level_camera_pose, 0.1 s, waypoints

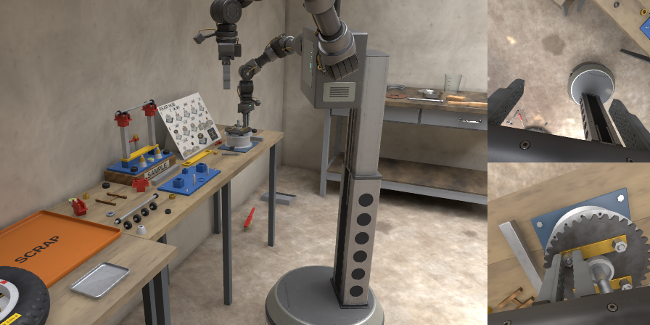R 12 660 2374, 0 100 -1, -48 0 -88, 12. L -53 245 1372, 0 100 0, -3 0 100, 110. Base. Camera 785, 0 35 94, 100 0 0
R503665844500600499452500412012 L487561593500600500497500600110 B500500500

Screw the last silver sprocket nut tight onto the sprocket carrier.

R503665844500600499406500466000
